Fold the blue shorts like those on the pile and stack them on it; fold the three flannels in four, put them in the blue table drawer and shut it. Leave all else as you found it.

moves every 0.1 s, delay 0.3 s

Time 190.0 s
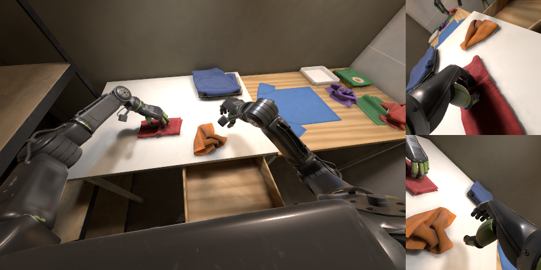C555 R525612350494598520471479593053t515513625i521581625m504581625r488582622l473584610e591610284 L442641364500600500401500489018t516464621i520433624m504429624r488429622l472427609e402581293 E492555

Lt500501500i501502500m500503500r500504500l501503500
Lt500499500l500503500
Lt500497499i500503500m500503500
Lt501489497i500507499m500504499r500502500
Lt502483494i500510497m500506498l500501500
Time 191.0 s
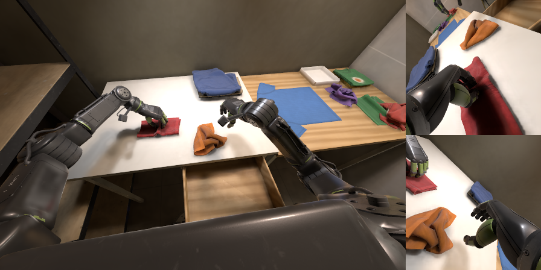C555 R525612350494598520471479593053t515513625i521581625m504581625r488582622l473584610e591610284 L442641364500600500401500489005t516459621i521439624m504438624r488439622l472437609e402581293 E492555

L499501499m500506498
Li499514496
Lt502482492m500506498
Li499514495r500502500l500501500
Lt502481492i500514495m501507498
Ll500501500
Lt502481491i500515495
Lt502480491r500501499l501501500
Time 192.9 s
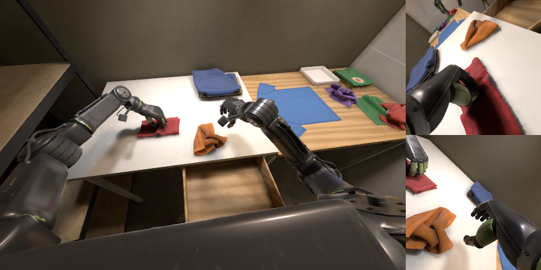C555 R525612350494598520471479593053t515513625i521581625m504581625r488582622l473584610e591610284 L442641364500600500401500489003t516458622i520439625m504440625r487445622l472443609e403581293 E492555

L500486499l500501500
L500484499t502478490m501508497r500501500
L500483499
L500482499
L500481499i498517494
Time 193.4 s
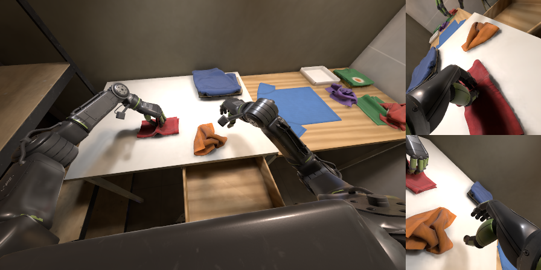C555 R525612350494598520471479593053t515513625i521581625m504581625r488582622l473584610e591610284 L442636363500600500401500489003t517459622i522440625m504441625r487445622l472444609e401579292 E492555

L500480499m500509496l500501500
L501479499t502477489r500501500
L501479499i500518493
L500479499
L500480498e496488500
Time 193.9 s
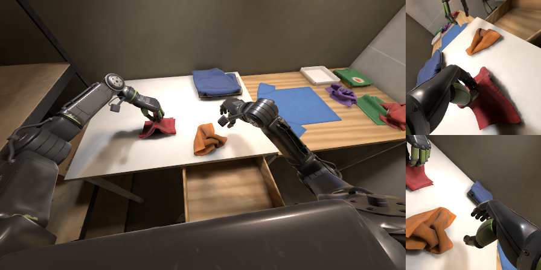C555 R526612350494598520471479593053t515513625i521581625m504581625r488582622l473584610e591610284 L442627363500600500401500489003t516458622i520440626m504441625r487446622l472444609e399576292 E492555

L501480497
L501480497
L502480498
L501482498
L501483497
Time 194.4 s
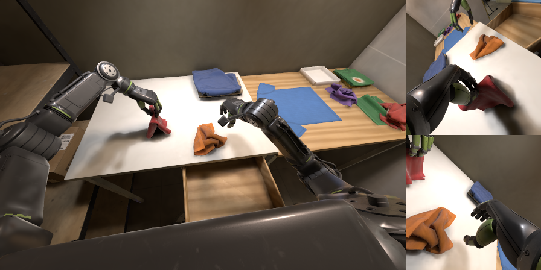C555 R526612350494598520471479593053t515513625i521581625m504581625r488582622l473584610e591610284 L442615363500600500401500489003t517458622i522440626m504441625r487447622l472445609e396570292 E492555

L501484497
L501487497
L501489498
L501489498
L501491498
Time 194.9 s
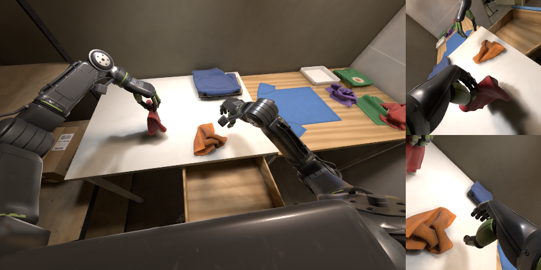C555 R526612350494598520471479593053t515513625i521581625m504581625r488582622l473584610e591610284 L443607362500600500401500489003t517458622i522440626m504441625r487447622l472445609e396567293 E492555

L500495498
hold
hold
hold
hold
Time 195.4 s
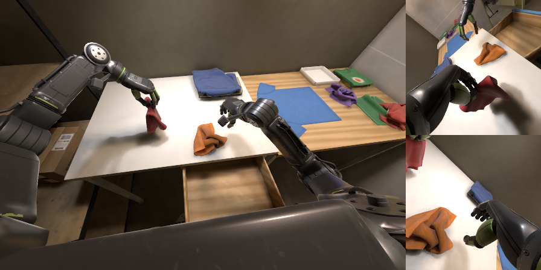C555 R525612350494598520471479593053t515513625i521581625m504581625r488582622l473584610e591610284 L443603362500600500401500489003t517458622i522440626m504441625r487447622l472445609e395565293 E492555

L501499499
hold
hold
hold
hold
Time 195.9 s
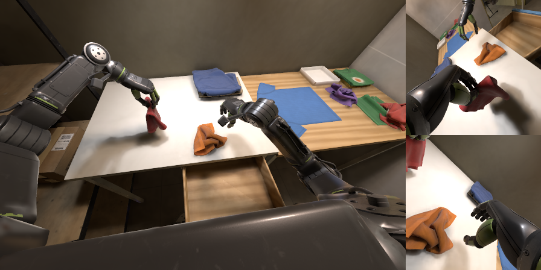C555 R526612350494598520471479593053t515513625i521581625m504581625r488582622l473584610e591610284 L443603362500600500401500489003t517458622i522440626m504441625r487447622l472445609e395565293 E492555

hold
hold
hold
hold
hold
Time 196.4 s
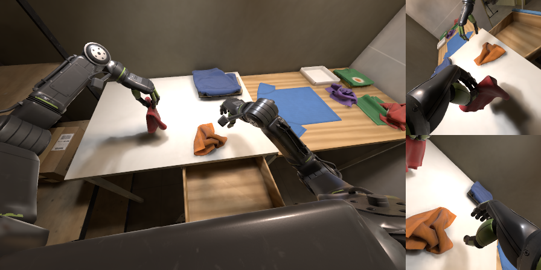C555 R525612350494598520471479593053t515513625i521581625m504581625r488582622l473584610e591610284 L443603362500600500401500489003t517458622i522440626m504441625r487447622l472445609e395565293 E492555

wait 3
B497495500
B493485500
B487474499
B482463499
B477455499
B474449499
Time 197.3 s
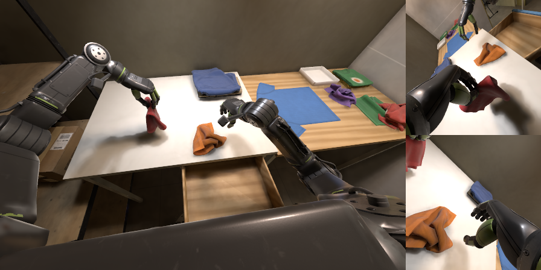C555 R526612350494598520471479593053t515513625i521581625m504581625r488582622l473584610e593610283 L444603361501600500401501489003t517458622i522440626m504441625r487447622l472445609e397565292 E492555

B472445499
B472444499
B473445499
B475449499
B478455499
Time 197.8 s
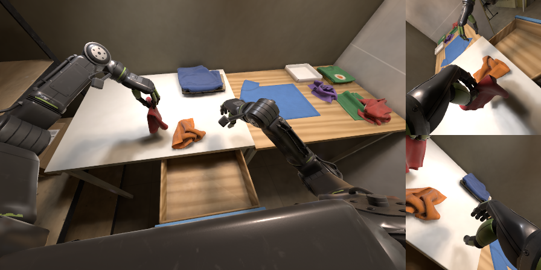C555 R526612350494598520471479593053t515513625i521581625m504581625r488582622l473584610e592610283 L443603361500600500401500489003t517458622i522440626m504441625r487447622l472445609e395565293 E492555

B481463499
B486472499
B492483500
hold
hold
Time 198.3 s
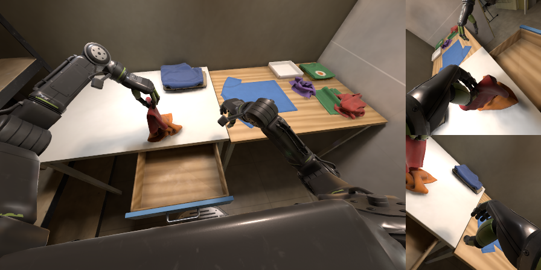C555 R525612350493598520471479593053t515513625i521581625m504581625r488582622l473584610e590610284 L442603362500600500401500489003t517458622i522440626m504441625r487447622l472445609e394565293 E492555

hold
hold
hold
hold
hold
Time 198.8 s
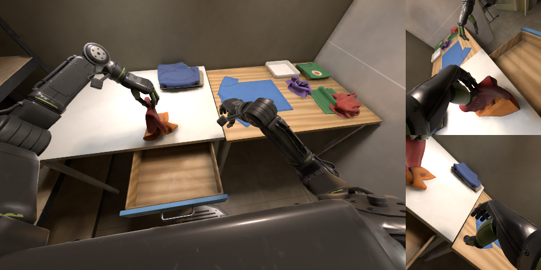C555 R525612350494598520471479593053t515513625i521581625m504581625r488582622l473584610e591610284 L443603362501600500401500489003t517458622i522440626m504441625r487447622l472445609e396565292 E492555

hold
hold
hold
hold
hold
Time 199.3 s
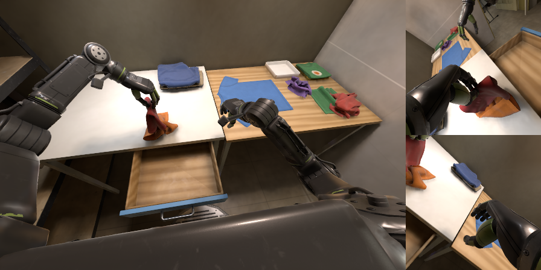C555 R526612350494598520471479593053t515513625i521581625m504581625r488582622l473584610e591610284 L443603362500600500401500489003t517458622i522440626m504441625r487447622l472445609e395565293 E492555

hold
hold
hold
hold
hold
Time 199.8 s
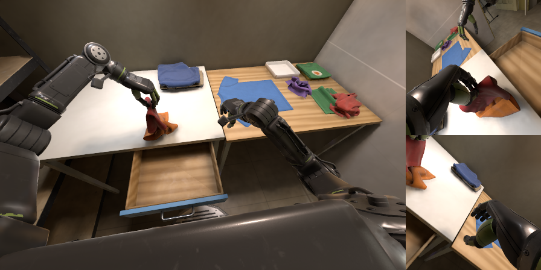C555 R525612350494598520471479593053t515513625i521581625m504581625r488582622l473584610e591610284 L443603362500600500401500489003t517458622i522440626m504441625r487447622l472445609e395565293 E492555

hold
hold
hold
hold
hold
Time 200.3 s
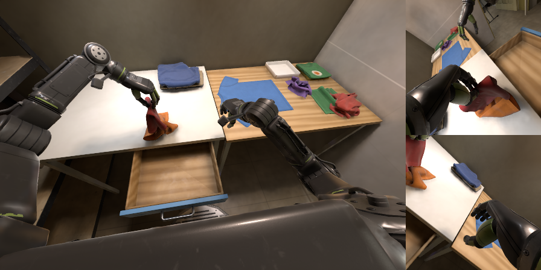C555 R525612350494598520471479593053t515513625i521581625m504581625r488582622l473584610e591610284 L443603362500600500401500489003t517458622i522440626m504441625r487447622l472445609e395565293 E492555

hold
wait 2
L503499494
L506499489
L509499486
L510498485500500499500
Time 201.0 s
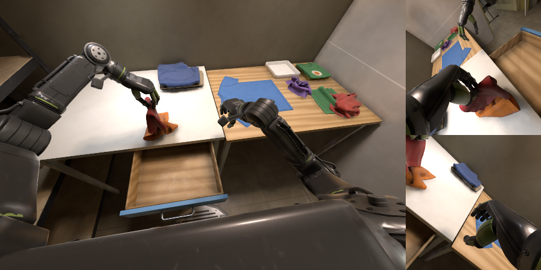C555 R525612350494598520471479593053t515513625i521581625m504581625r488582622l473584610e591610284 L443603361500600500401500489003t517458622i522440626m504441625r487447622l472445609e395565292 E492555

L512498484
L513499482
L515499480
L516499479500499499500
L517499478
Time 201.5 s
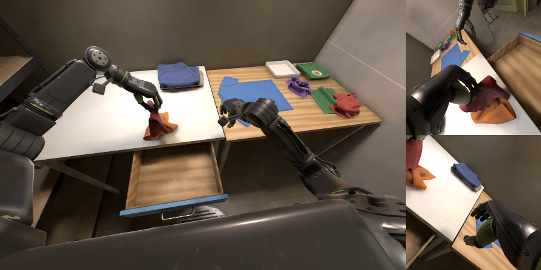C555 R526612350494598520471479593053t515513625i521581625m504581625r488582622l473584610e591610284 L449603354501600500401501489003t517458622i522440626m504441625r487447622l472445609e391567288 E492555

L518499478500500499500
L520499479e496500496
L521499480500500499500e497499497
L523499481501499498500
L524501481501499498500
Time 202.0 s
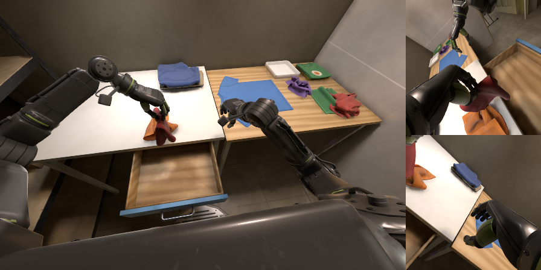C555 R526612350494598520471479593053t515513625i521581625m504581625r488582622l473584610e591610284 L458603342502600500401502488003t517458622i522440626m504441625r487447622l472445609e388569285 E492555

L525506480500500497500
L526511481500500496500
L527516483500499496500
L527520484501499497500
L525523486501500497500
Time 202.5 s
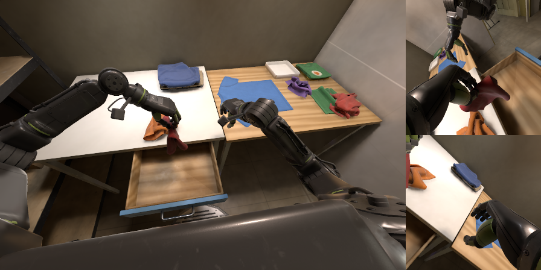C555 R525612350494598520471479593053t515513625i521581625m504581625r488582622l473584610e591610284 L471605332506600501401506487003t517458622i522440626m504441625r487447622l472445609e388572284 E492555

L523524488501500496500
L520523491501500496500
L516523494500499497500
L513523497500499497500
L510523498501500496500e505512498
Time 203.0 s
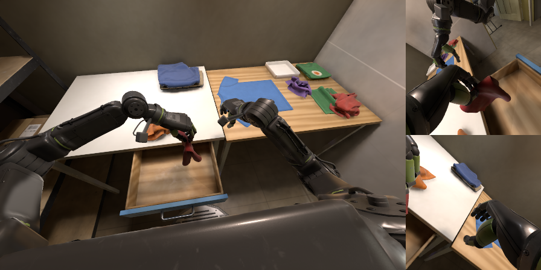C555 R525612350494598520471479593053t515513625i521581625m504581625r488582622l473584610e591610284 L484616325512599502402512487003t517458622i522440626m504441625r487447622l472445609e391579285 E492555

L509522499501500496500
L508523499501500497500
L507522498501500497500
L505521498500500497500
L504518499500500498500
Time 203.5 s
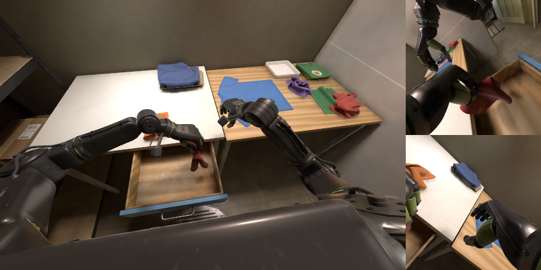C555 R525611350494598520471479593053t515513625i521581625m504581625r488582622l473584610e591610284 L492630324519598502403519486002t517458622i522440626m504441625r487447622l472445609e395588283 E492555

L503516499501500498500
L502515499501500498500
L501512499
L501506499
hold
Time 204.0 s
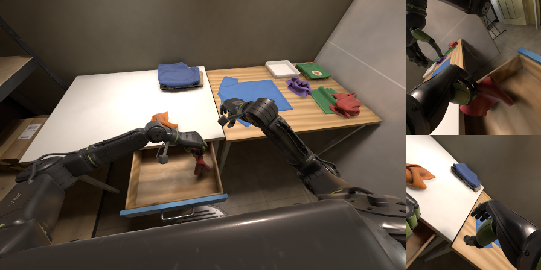C555 R525611350494598520471479593053t515513625i521581625m504581625r488582622l473584610e591610284 L494640324523597503404523486002t517458622i522439626m504441625r487447622l472445609e397593281 E492555

L500499499
hold
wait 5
L500500499501500498500
L499502499501500497500
L499504499500500497500
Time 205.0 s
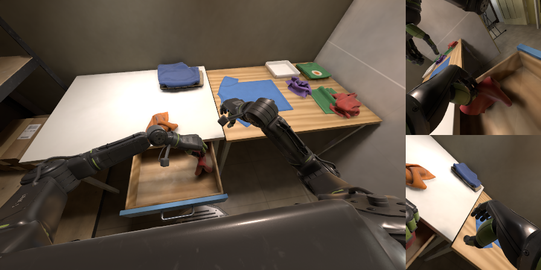C555 R525611350494598520471479593053t515513625i521581625m504581625r488582622l473584610e591610284 L495644324524597503404524486002t517458622i522439626m504441625r487447622l472445609e398595280 E492555

L499504500500500497500
R500499499 L499505499501500496500
L499506499501500495500
L499506499501500495500
L499506499501500495500
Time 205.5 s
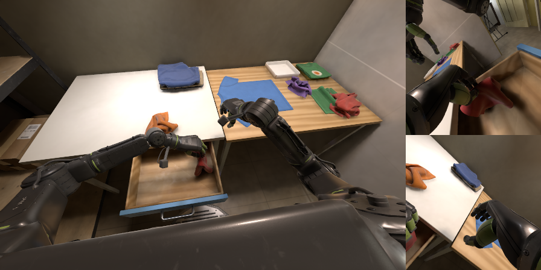C555 R525611350494598520471479593053t515513625i521581625m504581625r488582622l473584610e591610284 L495646324529596504405529487002t517457622i522439626m504441626r487447622l472445609e398598278 E492555

L498506499501500494500
L495507498501500494500
L489507497501500495500
L485506497501500495500
L482507497501500495500
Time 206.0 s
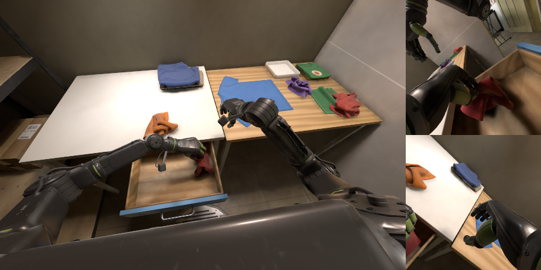C555 R525611350494598520471479593053t515513625i521581625m504581625r488582622l473584610e591610284 L494650324538592505409539487002t517457622i522439626m504441626r487447622l472445609e398603272 E492555

L480508496501500495500
L482509496500500496500
L485510497500500498500
L486510497500500498500
L486511497e498501493
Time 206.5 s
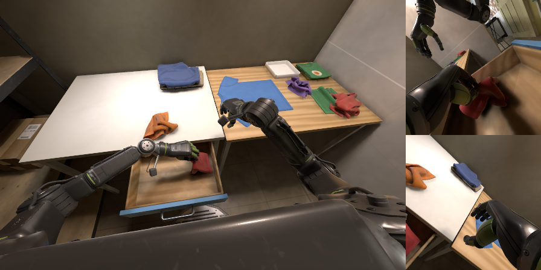C555 R526611350494598520471479593053t515513625i521581625m504581625r488582622l473584610e591610284 L485654323546588507412547488002t517457622i522439626m504441626r487447622l472445609e395607263 E492555

L487511497500500499500
L487510497500500499500
L487509497
L488509498501500499500
L488508498
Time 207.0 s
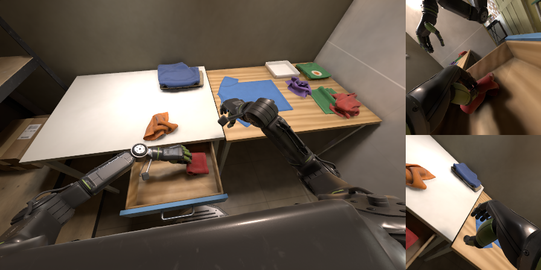C555 R525612350494598520471479593053t515513625i521581625m504581625r488582622l473584610e591610284 L478660321549587507414549488002t517457622i522439626m504441626r487447622l472445609e394608260 E492555

L489507497500500500500
L490506498
L491506498
L492505498
L492504498
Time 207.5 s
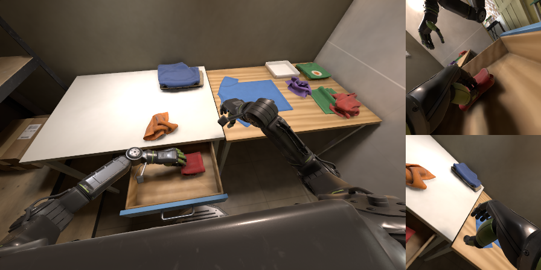C555 R526612350494598520471479593053t515513625i521581625m504581625r488582622l473584610e591610284 L471666320550587507414550488002t517457622i522439626m504441626r487447622l472445609e394609256 E492555

L493503498
L495502498
L497501499
hold
hold
